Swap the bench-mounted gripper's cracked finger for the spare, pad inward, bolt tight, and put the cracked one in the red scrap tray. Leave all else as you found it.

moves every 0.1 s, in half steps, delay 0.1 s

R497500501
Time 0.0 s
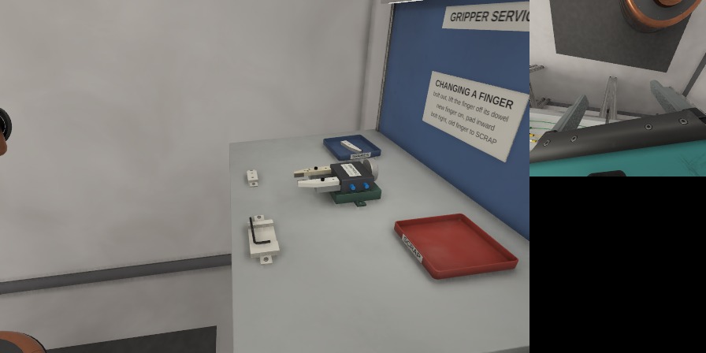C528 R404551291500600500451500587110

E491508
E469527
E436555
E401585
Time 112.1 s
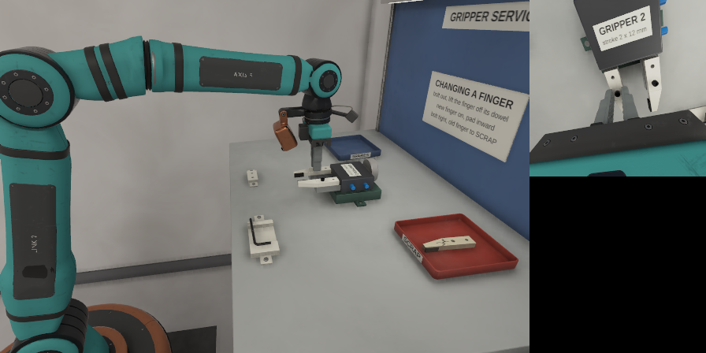C528 R529591427500600500506500400015

hold
R498502500500516500485
R498502500500538500500
R498502500500576500500
R498500500500610500500
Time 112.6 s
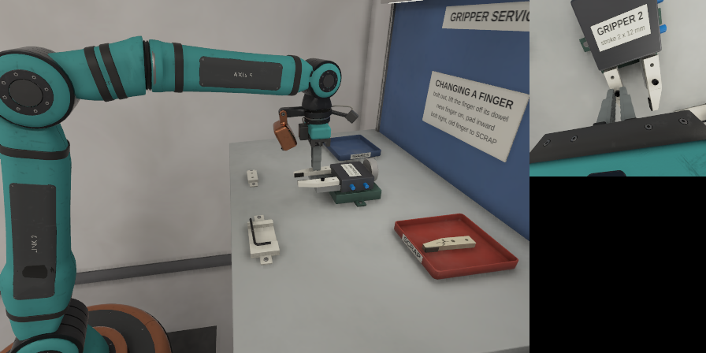C528 R529591427500600500495500400009

R498500500500634500500
R498502501500646500500
R497502499500650500500
R499502498500650500500
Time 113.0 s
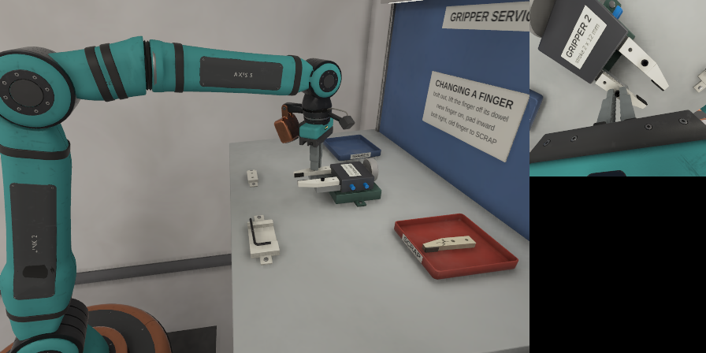C528 R529591427500600500430499428009

R498502499500650500500
R498502499500650500500
R498502499499650498500
R498502500498650498500
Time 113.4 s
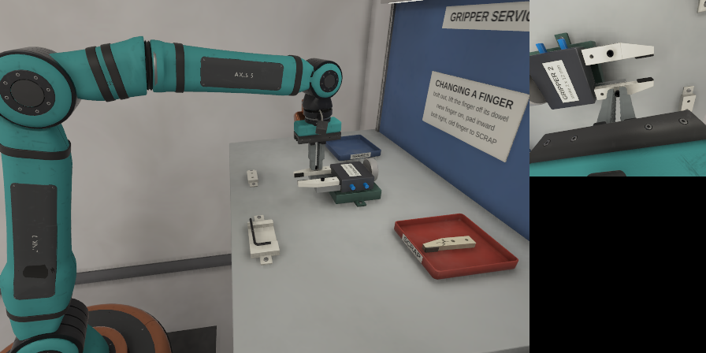C528 R529591427499600500400499504009

R498502500500650498500
R497502499499650498500
R497502499499650498500
R497502500499650499500
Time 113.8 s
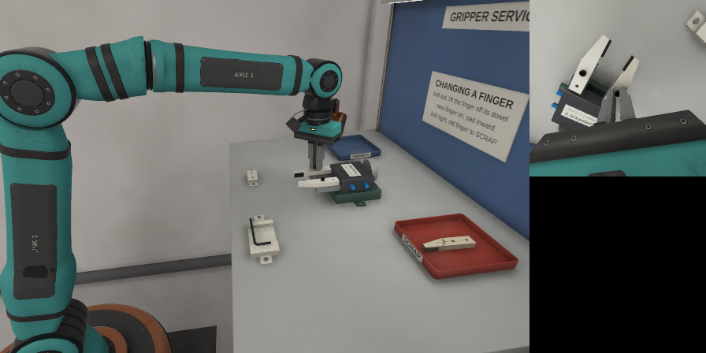C528 R529591427500600500435500576009

R498502499500650500500
R498502499500650500500
R498502500500650500500
R498502500498650500500
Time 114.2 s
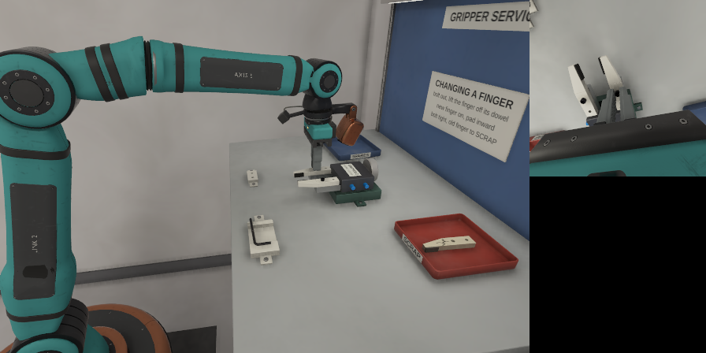C528 R529591427500600500513500599009

R498502500498652500500
R497502499498652501500
R497502500499650498500
R497502500498650499500
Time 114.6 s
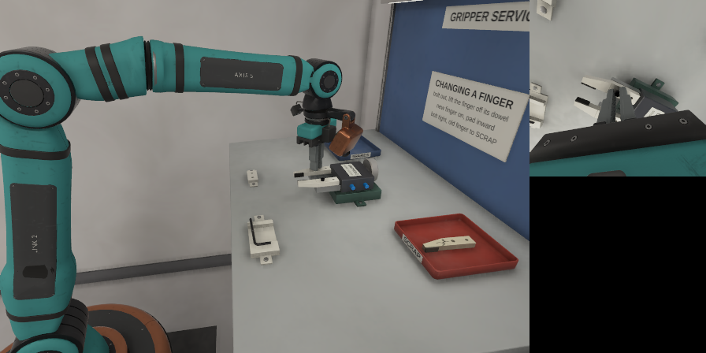C528 R529591427500600500583500556009

R498502499498650499500
R498502499500650500500
R498502500500650500500
R498502500500642500500
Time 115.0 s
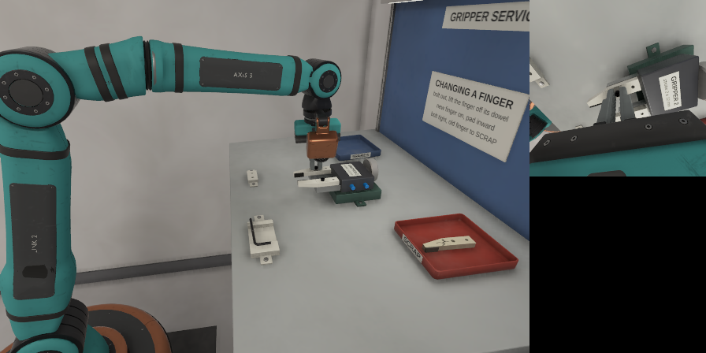C528 R529591427500600500597500477009

R498502501500604500500
R498502501500560500500
hold
hold
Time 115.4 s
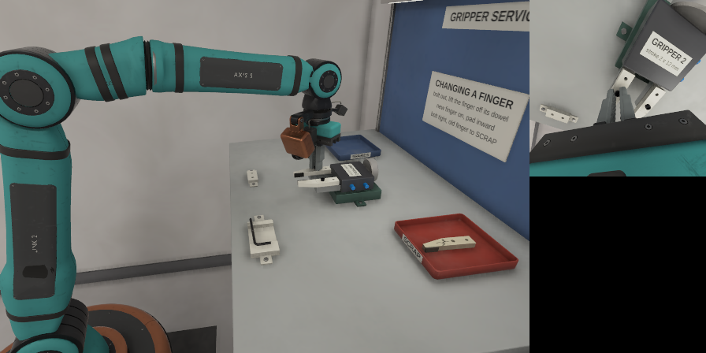C528 R529591427500600499571500429009

hold
hold
R497502500500484500510
R497502500500464500506
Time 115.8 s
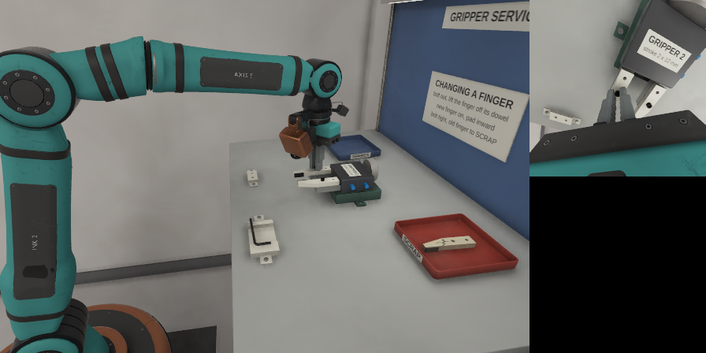C528 R529591427500600499570500428009

R499500499500424500500
R499500499500390500500
R499500498500364500500
R498500501500354500500
